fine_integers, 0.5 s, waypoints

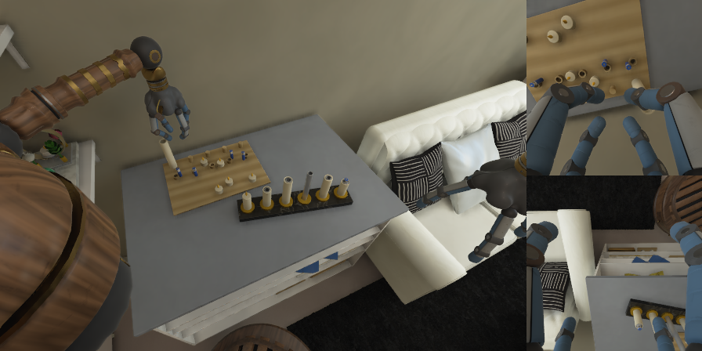R 584 -338 279, 2 -1 -100, 0 100 -1, 195, tips 0 -110 179, 109 0 179, 0 109 179, -109 0 179. L 626 591 230, 0 -1 -100, -97 23 0, 46, tips 0 33 179, 32 0 179, 0 -32 179, -33 0 179. Base. Head 22 50. Camera 108 30 806, 59 24 -77, 37 -93 0
58372,-33849,27908,39,31260,-108,19540,0,-10959,17893,10940,3,17898,-4,10940,17898,-10942,1,17898,62628,59066,22966,19445,-24592,70,4560,0,3295,17917,3236,-1,17905,-24,-3226,17855,-3256,-5,17907,0,0,0,3840,8741

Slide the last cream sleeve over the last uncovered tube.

58361,-33806,27887,37,31265,-120,19540,0,-10955,17894,10935,3,17900,-4,10935,17900,-10935,1,17900,62173,67334,19813,19519,-24629,-18,4590,0,3304,17916,3273,-1,17920,-24,-3239,17852,-3293,-5,17921,1,21,4,3838,8741
